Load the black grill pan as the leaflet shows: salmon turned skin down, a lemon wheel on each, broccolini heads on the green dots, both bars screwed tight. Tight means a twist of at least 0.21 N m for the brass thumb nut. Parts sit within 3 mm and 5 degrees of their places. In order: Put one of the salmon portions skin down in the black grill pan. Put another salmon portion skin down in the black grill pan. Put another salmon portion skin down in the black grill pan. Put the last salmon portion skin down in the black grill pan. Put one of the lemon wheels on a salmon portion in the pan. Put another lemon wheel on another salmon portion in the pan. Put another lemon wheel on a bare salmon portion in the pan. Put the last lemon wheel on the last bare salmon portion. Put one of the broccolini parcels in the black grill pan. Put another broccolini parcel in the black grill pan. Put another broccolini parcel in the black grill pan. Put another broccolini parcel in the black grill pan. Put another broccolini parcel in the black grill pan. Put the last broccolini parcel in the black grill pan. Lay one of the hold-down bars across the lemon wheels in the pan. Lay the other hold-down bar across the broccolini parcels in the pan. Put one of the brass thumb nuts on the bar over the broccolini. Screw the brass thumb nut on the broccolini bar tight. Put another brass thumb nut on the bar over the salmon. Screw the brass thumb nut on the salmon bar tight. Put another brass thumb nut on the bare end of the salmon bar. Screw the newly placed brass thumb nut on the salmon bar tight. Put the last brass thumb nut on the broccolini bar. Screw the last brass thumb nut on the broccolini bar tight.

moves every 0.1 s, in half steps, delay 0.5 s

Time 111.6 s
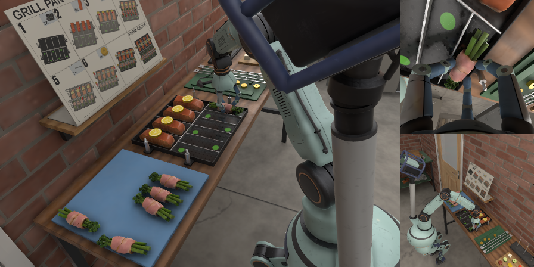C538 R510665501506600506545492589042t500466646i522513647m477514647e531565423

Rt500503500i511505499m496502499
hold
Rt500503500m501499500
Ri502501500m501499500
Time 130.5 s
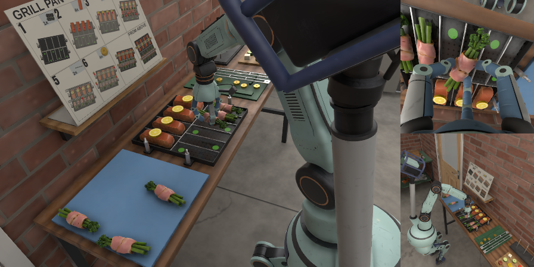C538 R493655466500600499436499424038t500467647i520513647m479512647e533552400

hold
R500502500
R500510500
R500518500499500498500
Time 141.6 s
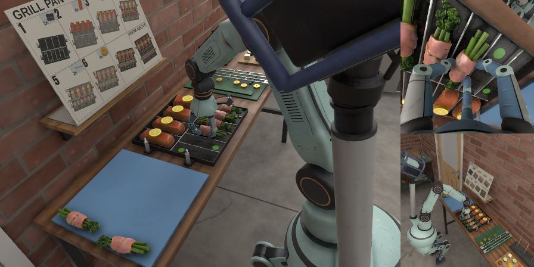C538 R489666461498600502454501411040t500467647i521513647m478512647e531553400

Rt500499499i501501500m498500500
Rt500497499i503502500m496501500
Rt500495499i505503500m494502500
Rt500495500i511506500m491504500
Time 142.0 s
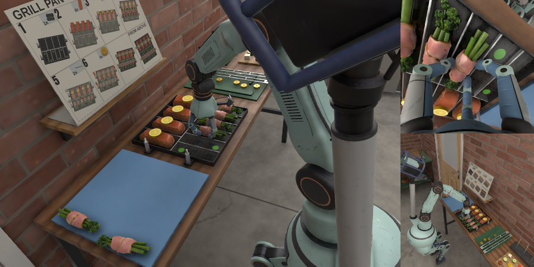C538 R489666461498600502454501411040t500466647i521513647m478513647e531553400

Rt500499500i512506500m494504500
Rt500502500i511506501
Rt500503500i508504501
hold
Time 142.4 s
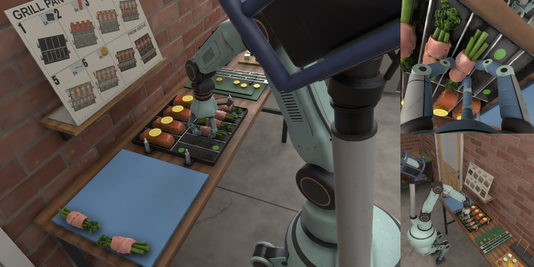C538 R489666461498600502454501411042t500465647i521513646m477513647e531553400

hold
R500490500t500499500i505502501m498501500
R499478498i504502501
R494462494i499499500
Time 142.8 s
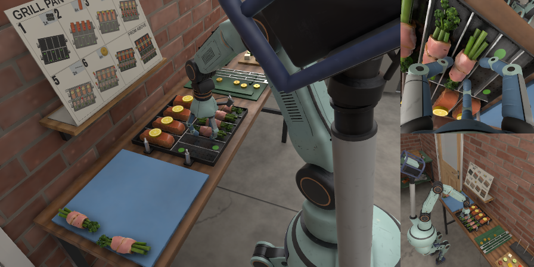C538 R489666461498600502454501411057t500462646i531518646m470517647e531553400

R484454487i496498500
R464454471i495498500
R442460457499500498500
R423468439
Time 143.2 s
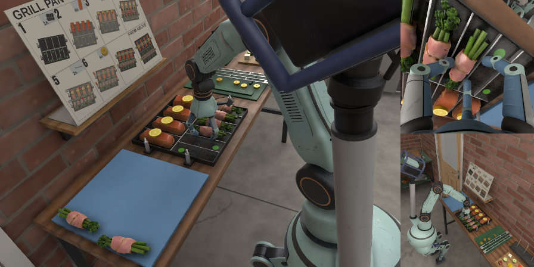C538 R489664461499600502454501411060t500464646i536521647m469518647e531553399

R412474429
R410482423497500499500
R408488417
R410494416
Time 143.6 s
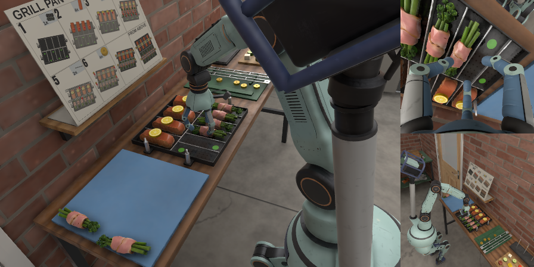C538 R484655456498600502454501411059t500463646i533519647m468519647e532551395

R410496413
R412498412
R412500412
R414500411
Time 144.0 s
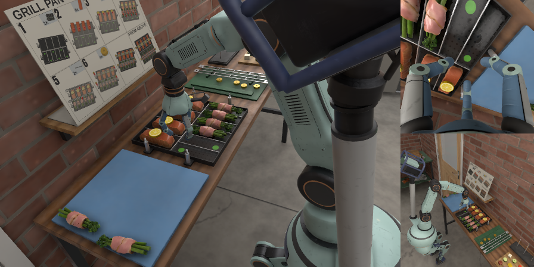C538 R465650441500600502454501411058t500463646i532519647m468519647e528552392

R415500413
R415500413
R414500411
R415500413498500501500
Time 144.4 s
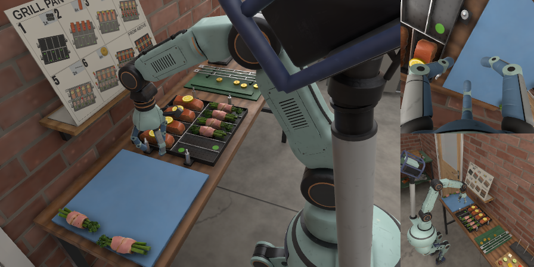C538 R445649422500600502454501411058t500463646i532519647m468519647e519556389

R414500411
R416500414
R418502418
R429508427
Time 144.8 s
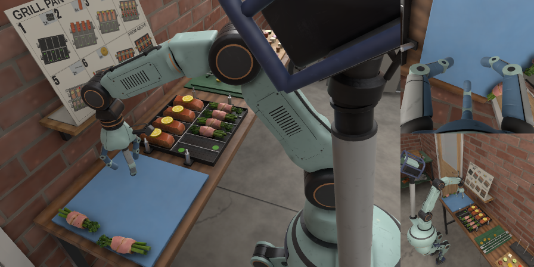C538 R427649403500600501454501411058t500463646i532519647m468519647e507563385

R445512443498500501500
R462510461
R477510477
R489506491
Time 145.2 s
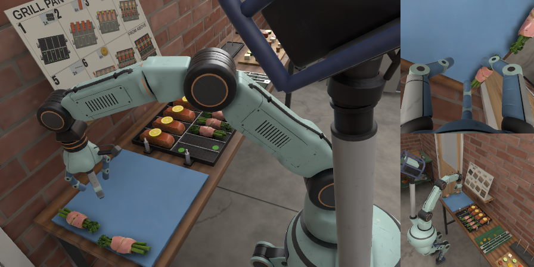C538 R408648383500600501454501411058t500463646i532519647m468519647e492576379

hold
R500500500
hold
R500502500
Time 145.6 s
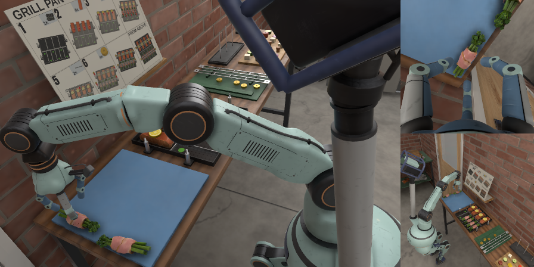C538 R398650373500600501454501411058t500463646i532519647m468519647e485586374

R500508500
R500518500
R500532500
R498544501
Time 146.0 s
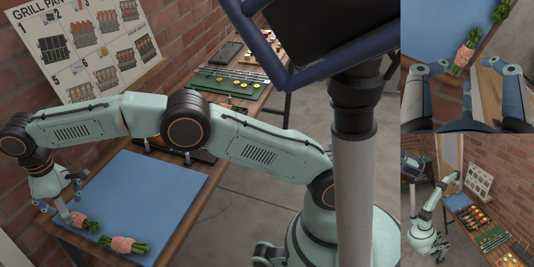C538 R396651372500600500454500411058t500463646i532519647m468519647e483588374

R498544501
R500538500
R500528500
R500520500
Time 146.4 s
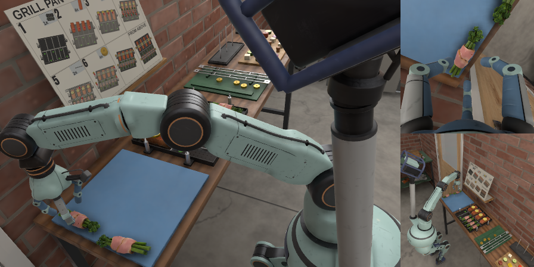C538 R396654371500600500454500411058t500463646i532519647m468519647e483588374

hold
R500502500
hold
hold
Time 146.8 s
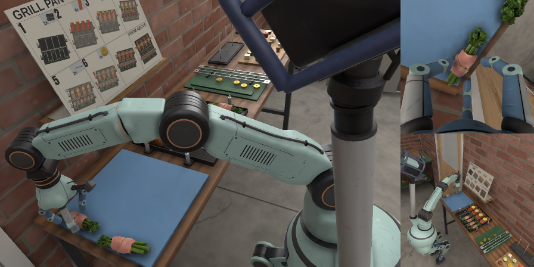C538 R396663372500600500454500411058t500463646i532519647m468519647e483589374

Rt500505500i497498501m503498501
hold
Ri497498500
Ri496497500m504498500
Ri496497499m504497499
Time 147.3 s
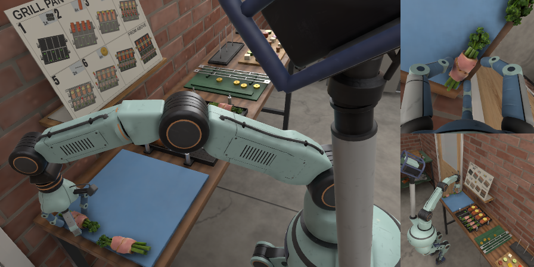C538 R396665372500600500454500411058t500463646i532519647m468519647e483589374

Ri496497499m504497499
Ri496498499m504497499
Rt500501500i496498500m504498500
Rt500502500
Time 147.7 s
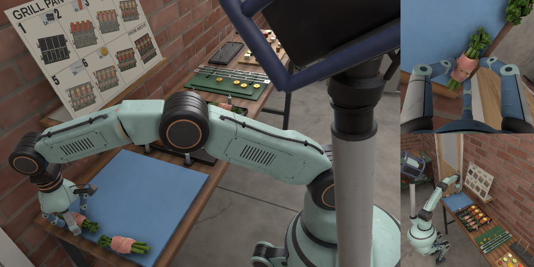C538 R396665372500600500454500411050t500468646i529517647m471517648e483589374

Ri497498500m503498500
Rt500503500i497497500m503497500
Rt500504499i496496499m504496499
R500498500i496495498m504496499
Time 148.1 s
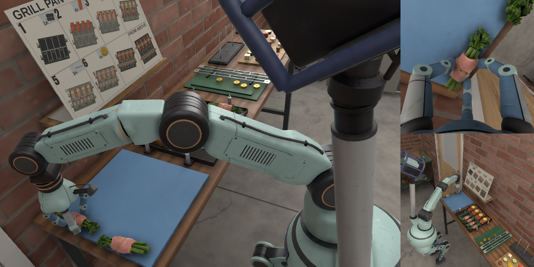C538 R396665372500600500454500411045t500467647i525515647m474515647e483589374

R500490500i496495498m505495498
R501476502
R505462504
R512452511
R532456529
R555464550501500497500
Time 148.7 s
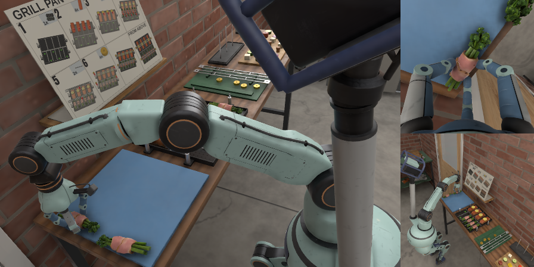C538 R396664372500600500454500411040t500467647i522513647m478513647e483589374

R577472568
R589478578499498496500
R594482582
R592486583
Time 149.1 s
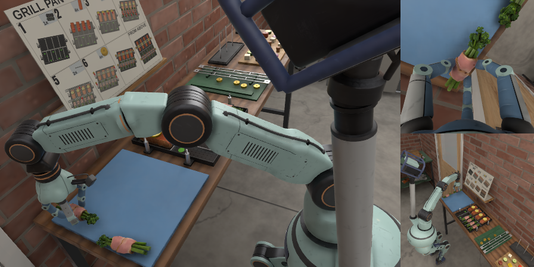C538 R399655375500600500454500411039t500467647i521512647m479513647e486583376

R592486583499500496500
R595486583
R595488583
R592488583501498497500
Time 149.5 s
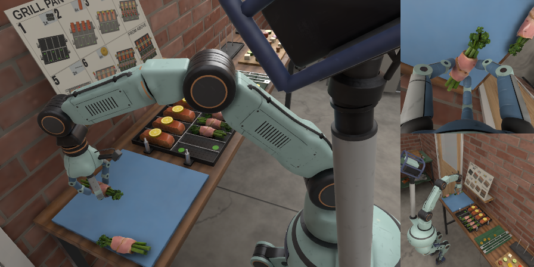C538 R415650389501600500455501411039t500467647i521512647m479513647e497571381

R593490585
R594492586501500494500
R593498585
R593508585502500499500
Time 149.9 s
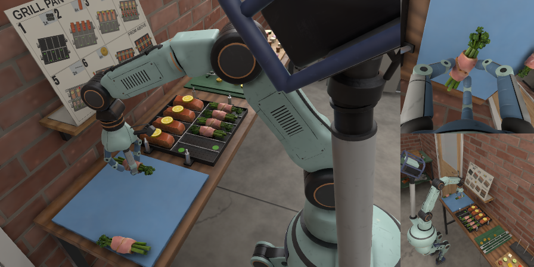C538 R436648407502600499455501411039t500467647i521512647m479513647e513559386

R592522583501500502500
R585534576502500503500
R571540563502500503500
R558540550502500503500
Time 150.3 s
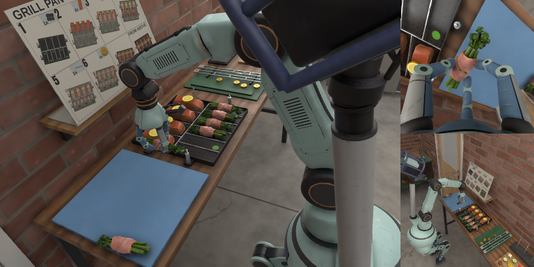C538 R459646427504600499455501411039t500467647i521512647m479512647e528552389

R538532535
R522520522
R508510509
hold
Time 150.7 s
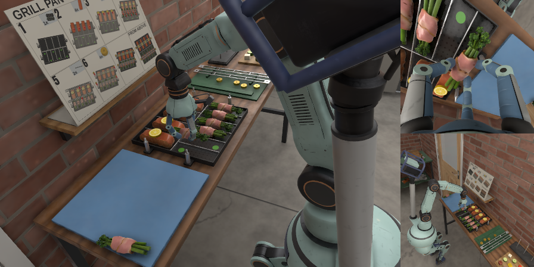C538 R476651442502600499455500411039t500467647i521512647m479512647e533550390

hold
hold
R500508500500502500500
R498520501500504500500
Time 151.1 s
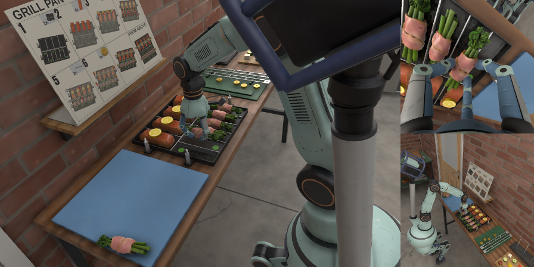C538 R483657448500600500455500411039t500467647i521512647m479512647e533550393

R498530501
R498532501
R498526501
R498518501
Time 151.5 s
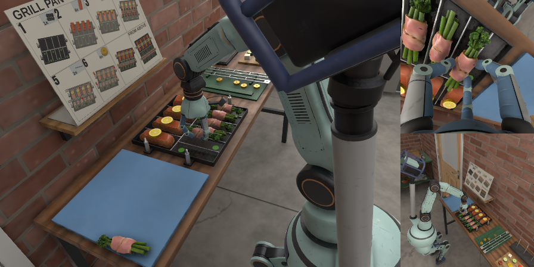C538 R483658448500600500454500411039t500467647i521512647m479512647e533550393

R500510500
hold
hold
Rt500501500i501500500m499500500
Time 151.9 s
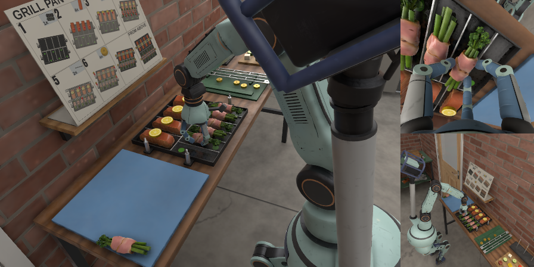C538 R483664449501600500453500412039t500467647i521512647m479512647e531552395

Ri501500500m499500500
Rt500499500i501500500m499500500
Rt500497500i502501500m498501500
Rt500495500i504502500m496502500
Rt500494500i510505500m490505500
Rt500499500i508504500m492504500
Rt500503499
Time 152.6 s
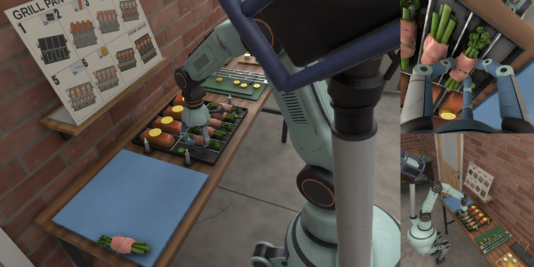C538 R483666449501600500453500412041t500466647i522513647m479513647e530552396

hold
hold
R500488500t500499500i501501500m499501500
R499474498t500499500
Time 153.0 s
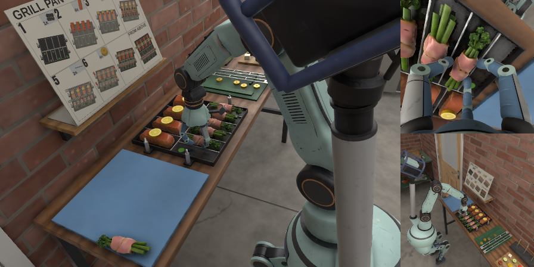C538 R483666449501600500453500412053t500460647i528516647m473516647e530552396

R496460491
R487450477
R473450453499496498500
R459458429499494498500
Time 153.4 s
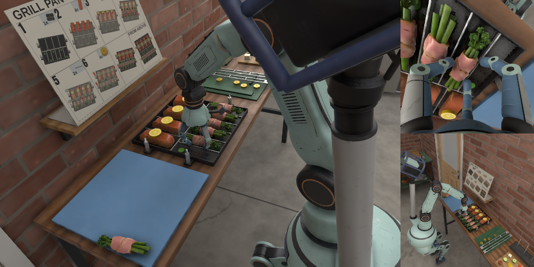C538 R483665449501600500453500412056t500464647i531518647m469518647e530552395

R447464408500492500500
R440470393500492500500
R441480388498492501500
R443488387496492501500
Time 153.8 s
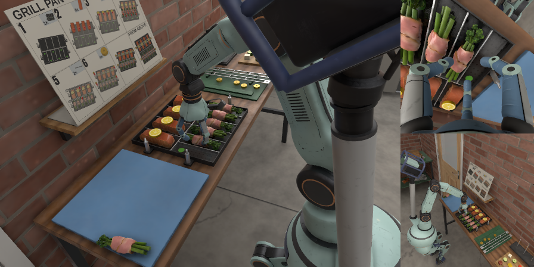C538 R482658446500600501453501412058t500463647i532518647m469519647e533550392

R445494385494492502500
R445498383494492502500
R445500383494492502500
R442500382492492503500
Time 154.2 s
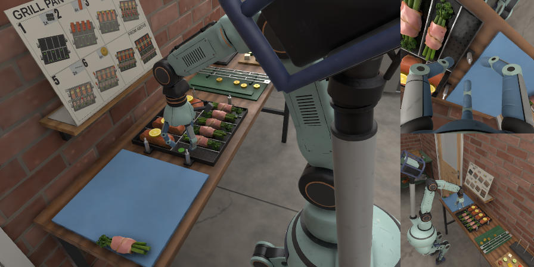C538 R469649424501600501459502409058t500463647i532518647m469519647e536548384

R444502384492492503500
R442502382493490504500
R445504383495492503500
R447506386494492502500
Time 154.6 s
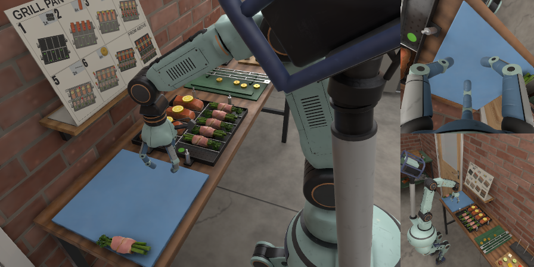C538 R458647399501600499464499407058t500463647i532518647m469519647e533548382

R452508400494492502500
R460512419495494503500
R475512445
R485510467497498502500
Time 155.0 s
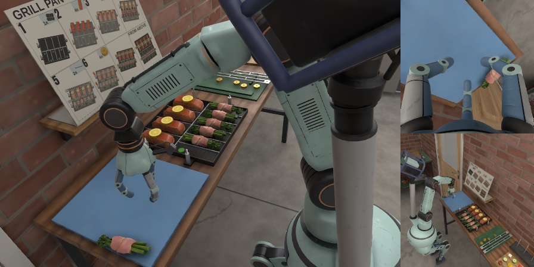C538 R445647374499600496471496404058t500463647i532518647m469519647e525551378

R492506484
hold
hold
hold
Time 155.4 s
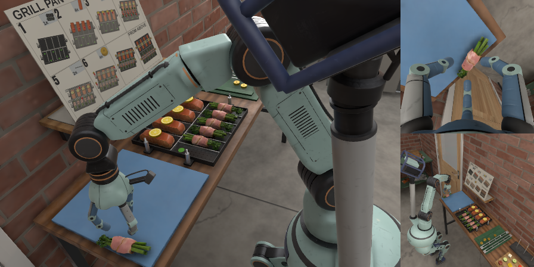C538 R436649354498600493475493403058t500463647i532518647m469519647e517555373

hold
R500510500
R498520501500502500500
R497532499
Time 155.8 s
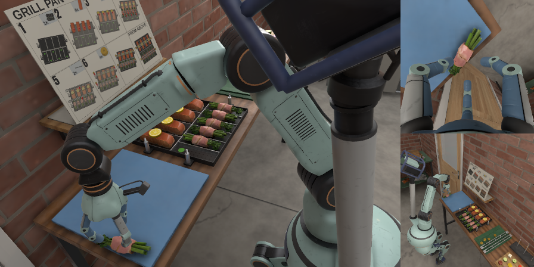C538 R435650351498600492476492403058t500463647i532518647m469519647e516556373

R498544497500502500500
R499546498
R499538498
R499530498
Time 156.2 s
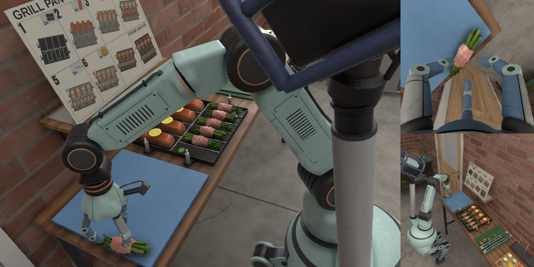C538 R435652351498600492476492403058t500463647i532518647m469519647e515556373

R501520497
R501510497
R500504500
hold
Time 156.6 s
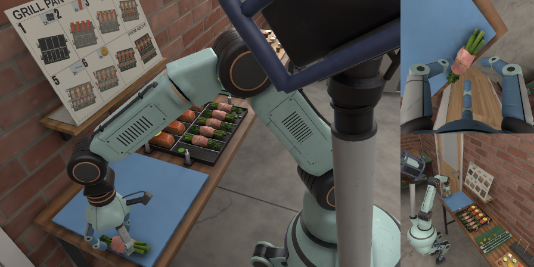C538 R434660351498600492475492404058t500463647i532518647m469519647e511559372

R500500500
Rt500505500i496498500m504497500
Ri497498500m503498500
Ri497498500m503498500
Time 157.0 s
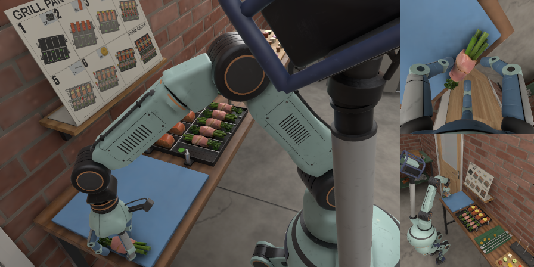C538 R434664350498600492475492404058t500463647i532518647m469519647e510559372

Ri497498500m503498500
Ri497498500m503498500
Ri496498500m503498500
Rt500501500m504498500
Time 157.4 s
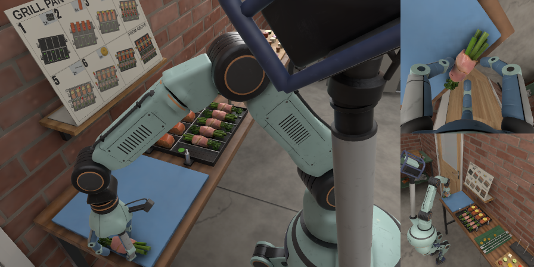C538 R434664350498600492475492404052t500466647i530517647m471517647e510559372

Ri497498500m504498500
Rt500502500i497497500m504497500
Rt500503500i497497500m504496499
Rt500504499i497497499m504495498
Ri496496499m505495498
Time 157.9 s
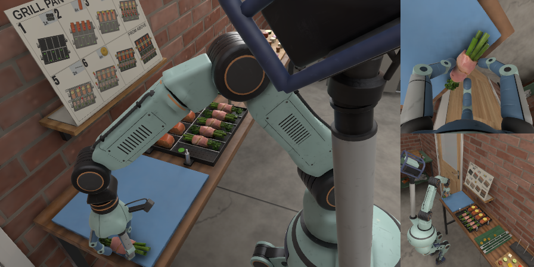C538 R434664350498600492475492404047t500467647i527516647m474515647e510559372

Rt500505498i495495498m504494498
R500498500
R500488500t500506498i495495498
R501474502
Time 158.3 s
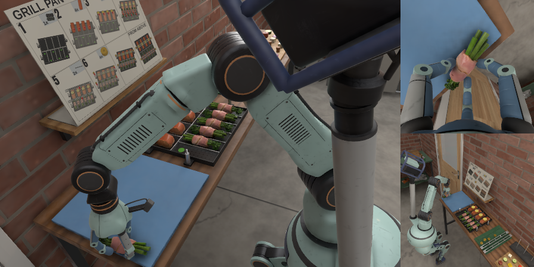C538 R434664350498600492475492404042t500467647i524514648m477514647e510559372

R504460509
R509452520500502500500
R523456545
R535464570500504500500
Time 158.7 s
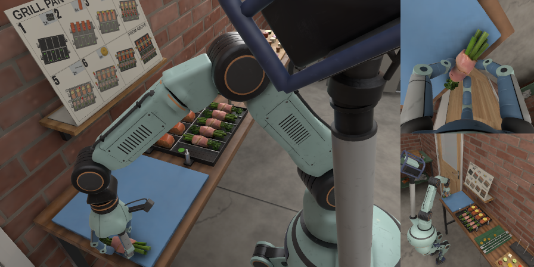C538 R434664350498600492475492404039t500467647i522513647m478512647e511559372

R545472595500506500500
R552478610502508499500
R555484615502508499500
R555486615502506499500
